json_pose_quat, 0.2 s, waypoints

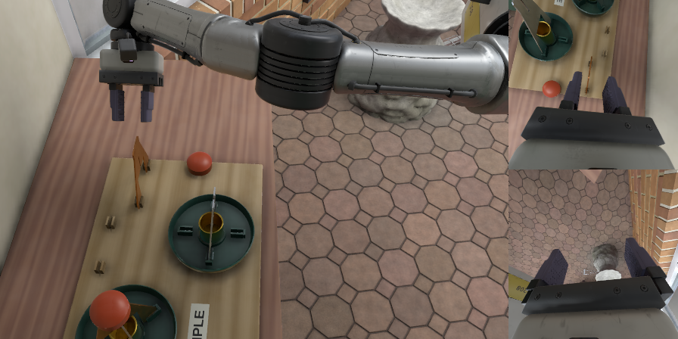R 444 -46 1037, 2 3 -100, 90 -44 1, 94. L 634 411 940, -20 71 -68, 96 27 0, 36. Base. Camera 309 840 1496, 14 -56 -81, -96 -29 4
{"right": {"position": [0.444, -0.046, 1.037], "rotation": [0.006, -0.849, -0.528, -0.016], "gripper": 0.094}, "left": {"position": [0.634, 0.411, 0.940], "rotation": [0.322, -0.552, -0.730, -0.242], "gripper": 0.036}, "base": [0.000, 0.000, 0.000]}

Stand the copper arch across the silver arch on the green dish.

{"left": {"position": [0.633, 0.412, 0.933], "rotation": [0.326, -0.551, -0.729, -0.243], "gripper": 0.023}}
